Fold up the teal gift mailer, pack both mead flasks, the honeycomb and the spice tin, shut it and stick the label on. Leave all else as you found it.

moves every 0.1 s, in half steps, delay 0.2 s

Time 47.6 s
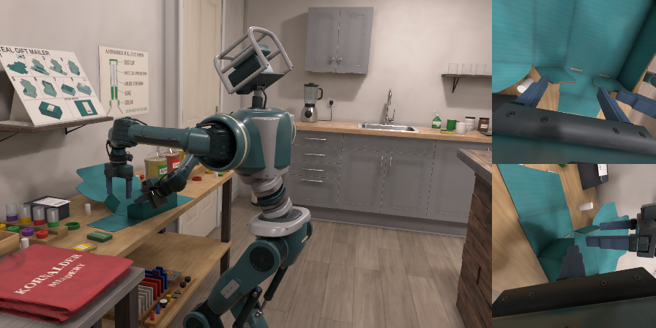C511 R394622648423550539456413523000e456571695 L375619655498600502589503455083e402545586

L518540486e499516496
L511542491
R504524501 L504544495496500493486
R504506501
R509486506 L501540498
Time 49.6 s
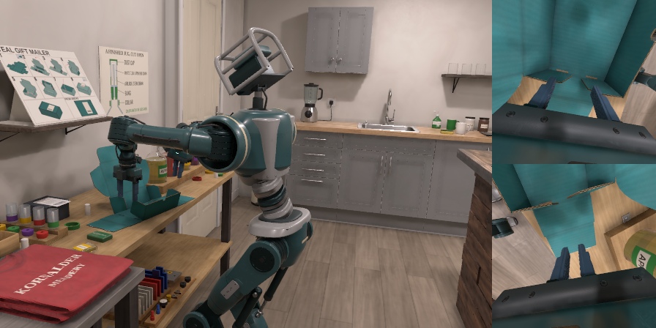C511 R424614730491599505415490551017e501554748 L382621654497600503589504454065e401545584

R504600530498502493500
R499590510
R497568503
R496548501
R496534501
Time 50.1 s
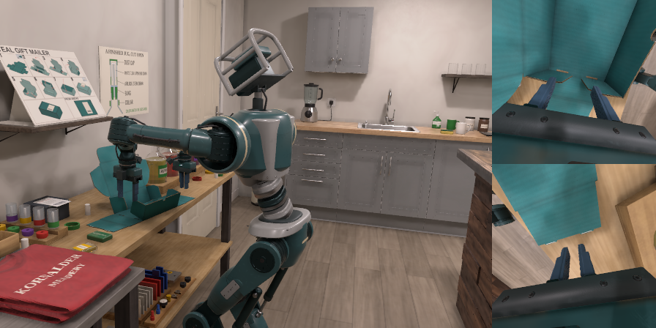C511 R428635742500600499416500554017e499563747 L382621655497600503589505454065e401545584

R496520501
hold
hold
L498542491493500494485
L499542489493500494470
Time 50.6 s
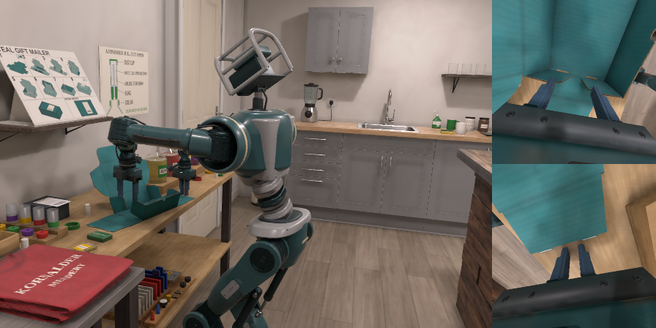C511 R428640742500600500416500554017e499564746 L382621655497600503589505454065e401545584

L501542490
L500540492494498492471
L498538493
L497532495
L497528495
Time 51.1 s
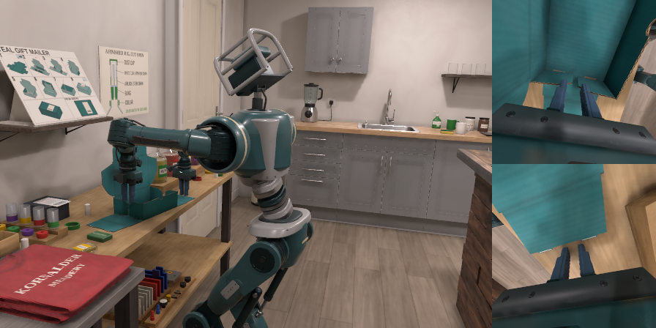C511 R427640742500600500416500554017e499564747 L383625654499600501589501454018e401547585

hold
hold
L497528495498500499511
L497526495
hold
hold
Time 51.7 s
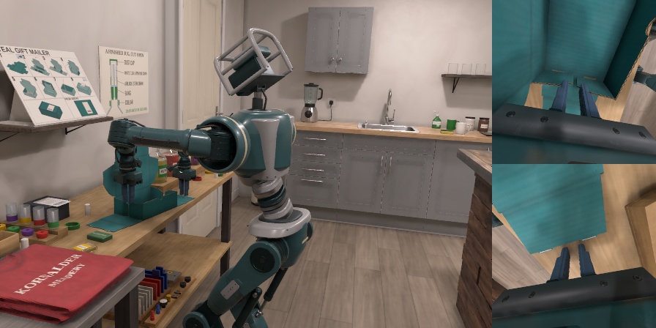C511 R427640742500600500416500554017e499564746 L383624654499600502589502454026e401547584

R499506489 L497534495497500497507
R499506481 L497538495
R497506481
R494504486
R492500485499498498500
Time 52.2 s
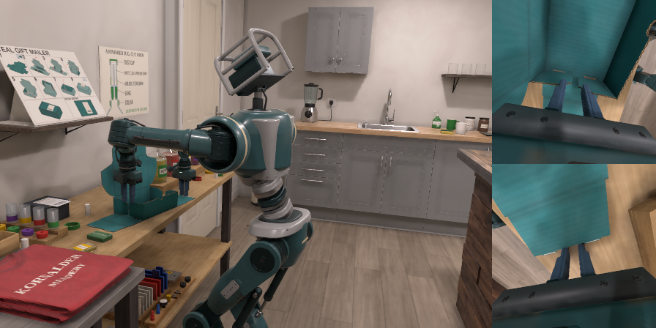C511 R428640740500600501416499554016e499564746 L383624654499600502589502454028e401547585

R491496487495498495500
R489490489490496485500
R488486491482490476500
R486488490471474486500
R488492491464460503500
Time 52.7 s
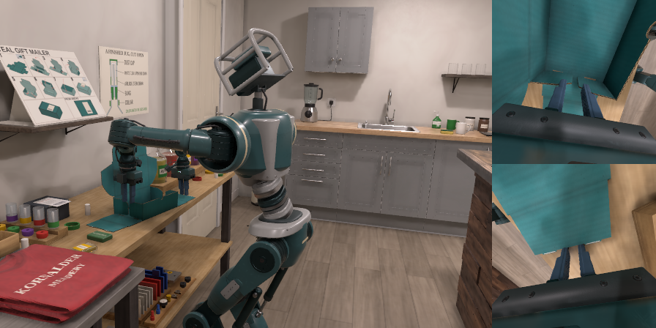C511 R428638740511599496414512550017e493564744 L383624654499600502589502454028e401547585

R489490493463452523500
R489484489464448540505e550506522
R486478475473448555500e571500530
R482474460481450563515
R475478462487446556500
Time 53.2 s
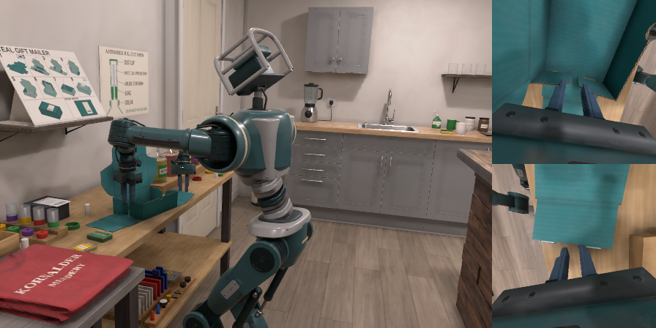C511 R426634738495596471400497508021e502566747 L383624654499600502589502454028e401547585

R470486473490446545500
R477496485495464526500
R487500494
hold
hold
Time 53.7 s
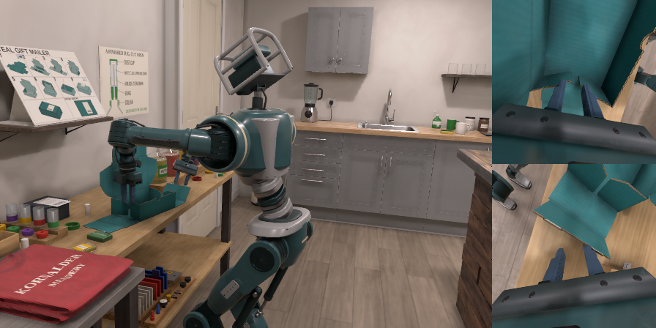C511 R422630733477588460410465476033e508569749 L383625654499600502589502454029e401547585

R491502487 L497532487
R486502475499500502514 L496532484
R478498475498484516500 L493532479
R469492483497468532522 L492532477
R462490486499464541500
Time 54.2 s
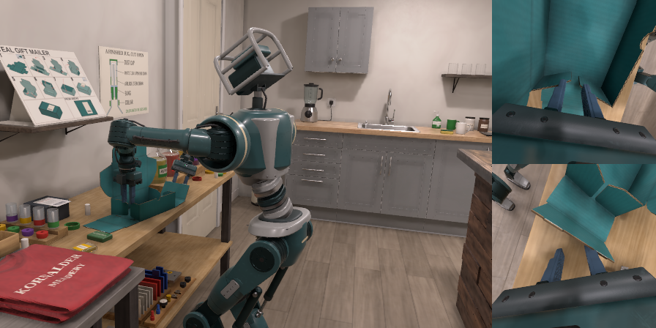C511 R419629729473586457415457469051e508570748 L382625653499600502589502454029e401547584

R462486479501468544509 L497532487
R460484471503476542500e511512499 L497532487
R459484462505486541500e510508501
R457484453510494538500
R460486450516500533496
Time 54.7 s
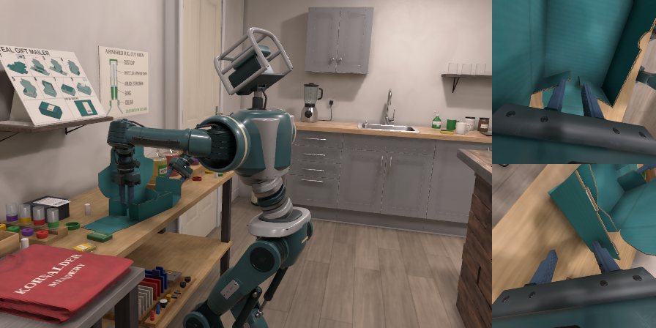C511 R411625723454574451443433452064e509573748 L382625652499600502589502454029e401547583

R461488446522500527500
R464490449523498523500
R476494467515498512500
R491502487505500504500
hold
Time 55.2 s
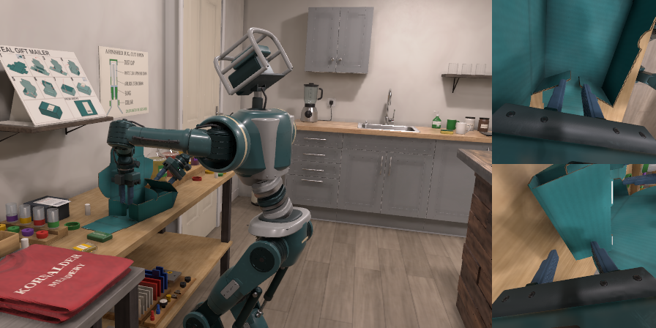C511 R402621711438569463459431440060e508574747 L382625652499600502589502454029e401547583

hold
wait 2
R481504493501494498500 L499532489496498499508
R465506484502490499496 L500532492
R460504472517492505500
R467504462532496511493
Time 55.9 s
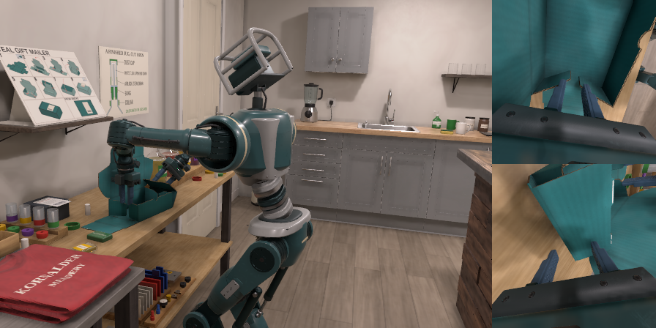C511 R400621710438568461461431439060e505575746 L382625652499600503589502454032e401547583

R474506458542500505500
R481512464545504494497 L499532489
R485516477551506487500e435480472 L499528487
R492520492556504484496e434478468 L499524487494500498500
R496524501554502486500e442482468 L499522489
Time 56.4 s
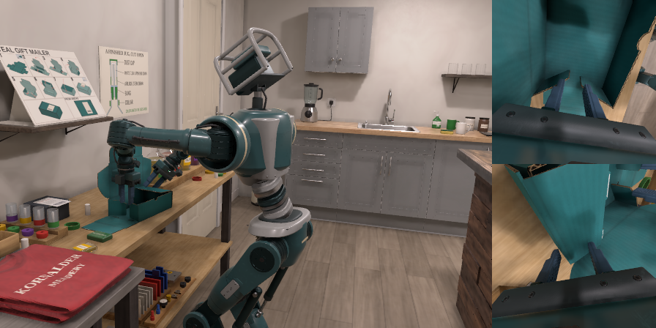C511 R393623701438577485462454419050e491571741 L382625653499600503589502454034e401547583

R498528506545502485488 L499524489
R503534513532500488500
R505538514519500491490
R508542517509500488490
R506534516504500486479
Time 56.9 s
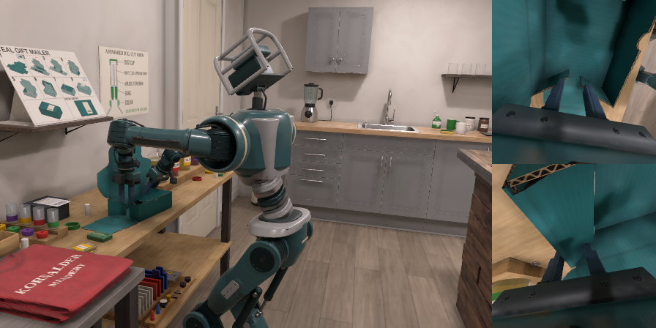C511 R393628702447583519458494410032e481569734 L382625653499600502589502454035e401547583

R505524514499500487500
R505524518499500487500
R506524516
hold
hold
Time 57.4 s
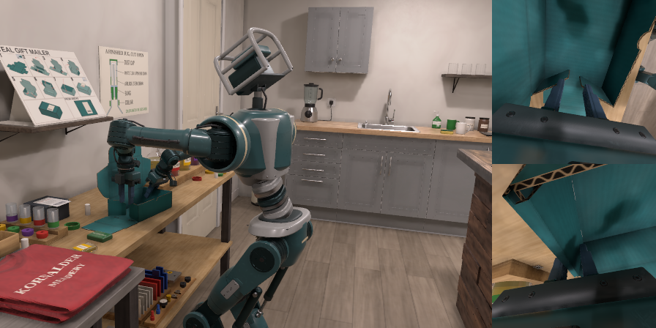C511 R393631703453586519458497409022e480569733 L382625652499600502589502454035e401547583

R503512513500500494500
R501502511495498495500
R501498511494498498500
R500496508496498501490
R500498508498498499491
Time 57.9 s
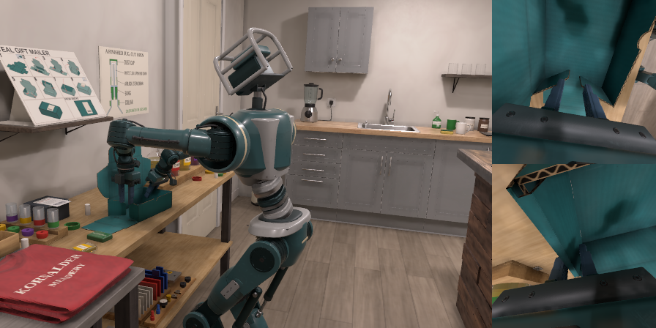C511 R394631703454587516459495409019e481569734 L382625652499600502589502454035e401547583

R500500508501500498492
R500500506505500497492
R500502506505500497492
hold
R498502506502500499500
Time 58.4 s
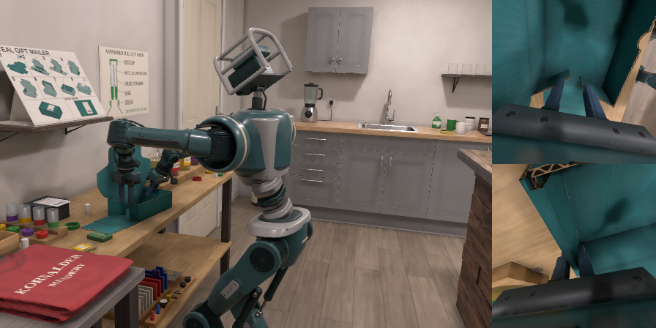C511 R394631703453587514459493409015e481569735 L382625652499600502589502454035e401547583

hold
hold
R499502502507500498510
R500504500510500494500
R504514493507500489500
R511522491503500482500
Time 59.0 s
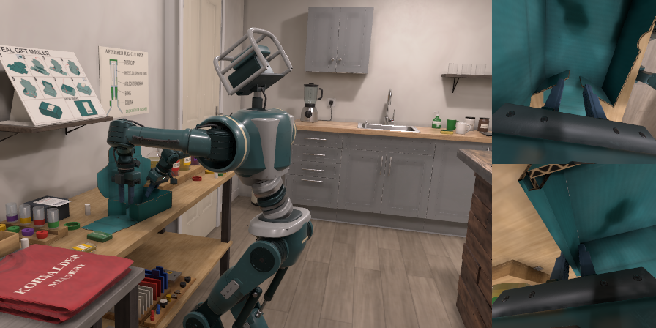C511 R394631703456588518459498409025e480568734 L382625652499600502589502454035e401547583

R515528492502500478500
R516526494501500480475
R511518497501500488500
R510516503500500494500
R507516506497500497500
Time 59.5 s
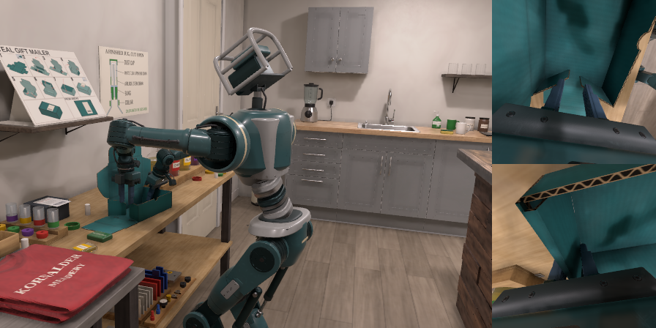C511 R397635702467593519459504409017e476569730 L382624652499600502589502454036e401547583

R505514505496498499500
R508514508494498498500
R508514510492498500500
R508512510492500500500
hold
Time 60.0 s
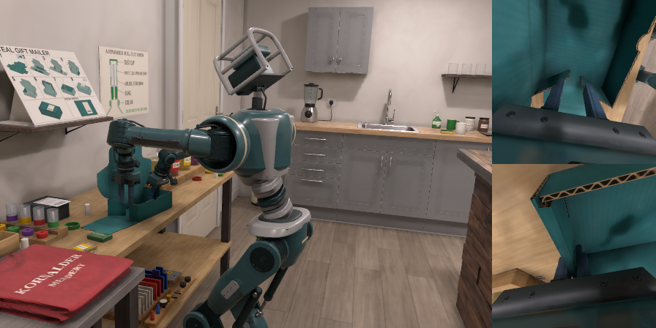C511 R397635702466593515459499409009e478569732 L381625652499600502589502454036e401547583

hold
R502516507496498499500
R499522504497496497500 L500524494
R497530503499496498500 L500514494
R497540503501498496500 L501502496
R499550504502498494500 L499490496
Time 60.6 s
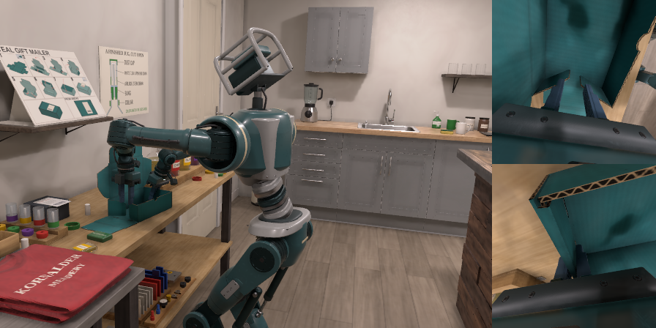C511 R397635702466593515458499409009e478569732 L382624652498600501589502454036e401547583

R499552502504496495500 L496480493499500498480
R501548502 L485468471e499472473
R501536502 L472466445500498500500e499470450
R503512503501500496500 L458486418500492500500
R503490503496500499500 L452512404498488499500
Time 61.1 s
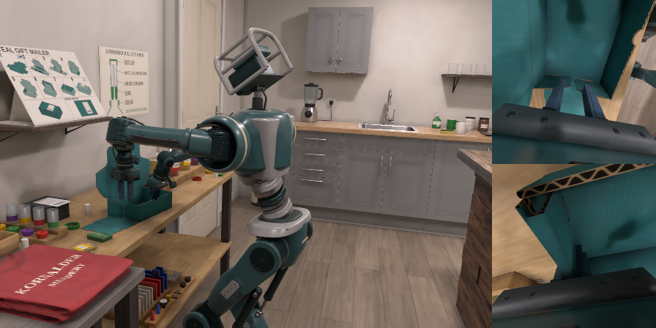C511 R397638702467593516459501409009e477571730 L380618645499600501589501455019e401542577

R503484503 L450522395498486499500
L453520398500486500500e510506426
L461518415500488500500
L469514438500492500500
L484510467
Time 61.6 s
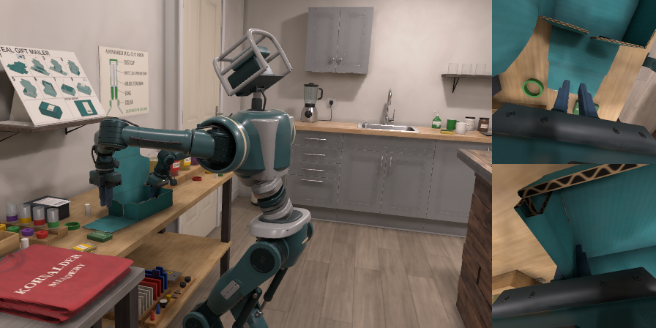C511 R397636702467593515459500409009e478570732 L368621621499600501594501465017e402544557

hold
hold
hold
R502500507
R506502514 L500504500
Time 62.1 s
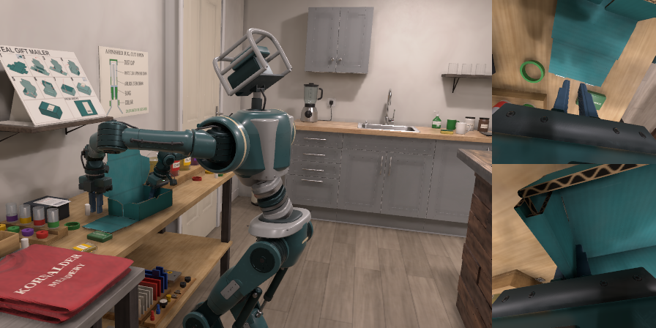C511 R397636702467593515459500409009e478570732 L365623615500600500594501467017e403545554

R509502521 L500522500
R510500523 L502544499
R509500521 L505560497
R506502514 L504562499e495526511
R504506507 L500550500e496516514
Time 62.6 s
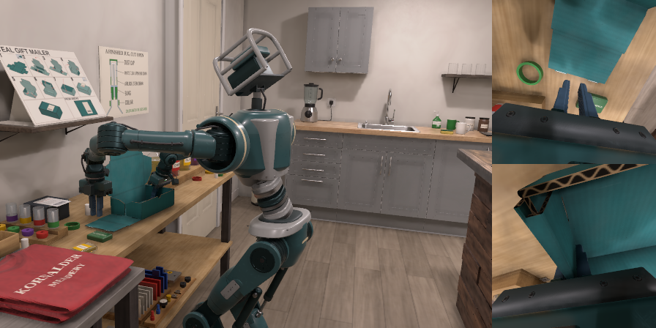C511 R399636708467593515459500409009e481570735 L366631614500600500594500467017e402549555

R501510504 L500534500
L501526498
L500520500
hold
L501506502
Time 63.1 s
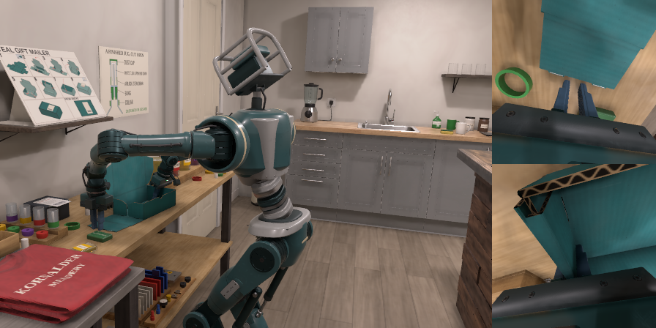C511 R400638709467593515459500409009e482570735 L366640614499600500594501467017e402552558

hold
hold
R500508500 L507506506500498500500
R500512500 L511506511
R500510500 L514506516
L510506515501500498500
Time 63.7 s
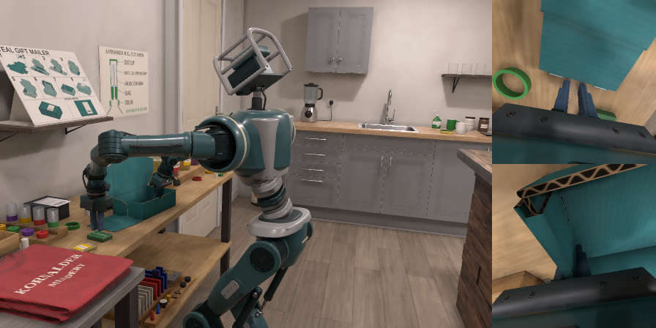C511 R399638709466593515459500409009e482570735 L366640615499600500595501468016e402552558

R501510498 L508500515501500496500
L507496512500500494500
L505490512495504482500
L505486514493510471500
L503488513506524469500
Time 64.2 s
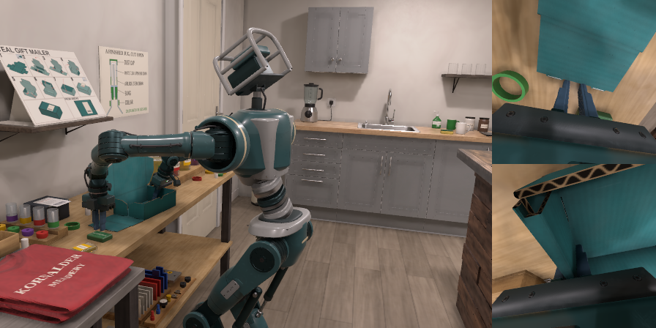C511 R400638709467593516459500409009e482570735 L367639615505600496594494467017e401553561

L503490513524540473500
L501488511543550485500
L503482513556552499505
L514474525560550514500e521502416
L523470537562550525516e525500418
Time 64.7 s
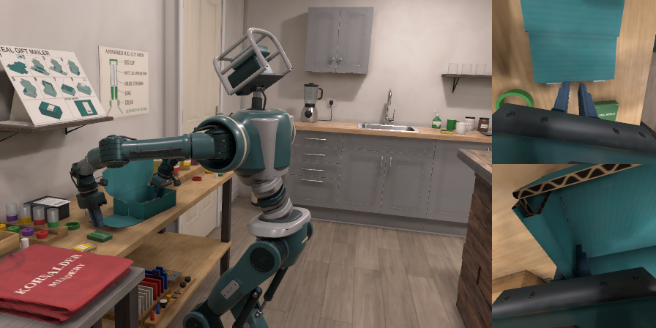C511 R400638709466593515459500409009e482570735 L367636616522597514575493434018e402558557

L518474546553554525500
L506486547542558522519
L492490537535554522500
L489490532535546524517
L491486539537538525500
